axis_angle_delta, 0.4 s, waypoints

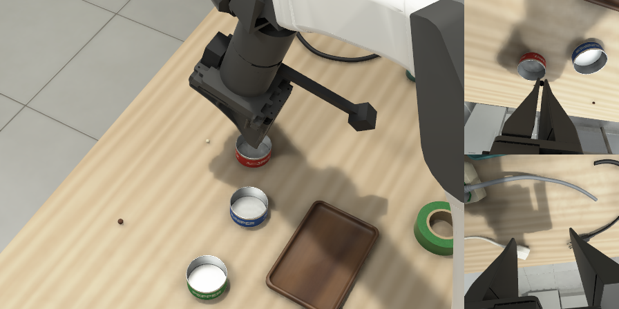R 394 -294 122, 3 2 -100, -7 100 2, 75. L 393 124 58, 27 1 -96, -1 100 1, 7. Camera 178 572 691, 29 -52 -80, -87 -49 1

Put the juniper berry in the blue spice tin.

left position: -2.7 5.7 -0.2; rotation: 0.05 0.97 0.24 2.0; gripper: 0.5
